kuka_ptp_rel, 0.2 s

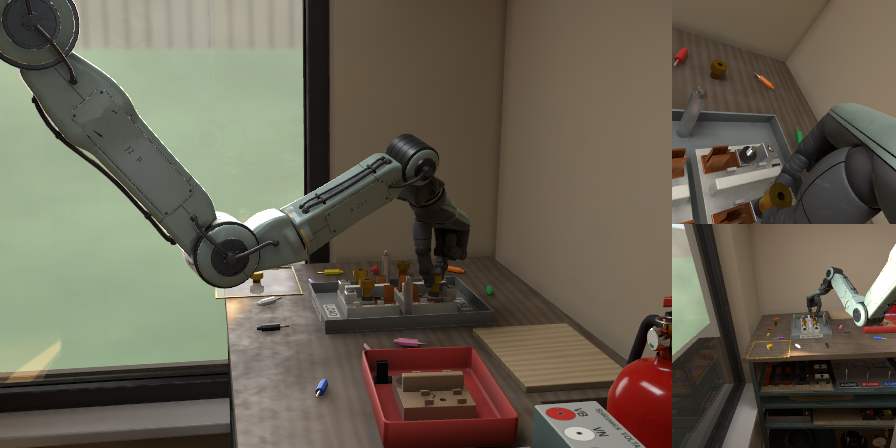R joints -11 31 85 18 -82 -27, 720 207 77, 2 2 -100, 75 66 2, 10, tips 20 36 148, 22 75 150, 8 54 76, -14 52 67. Torso joints 640. Base. Camera 219 -1144 500, 22 95 -22, 97 -23 0

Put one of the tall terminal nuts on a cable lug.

PTP_REL {A1 -3.15, A2 -2.19, A3 3.85, A4 -11.26, A5 1.54, A6 17.20}
GRIP(0.0)
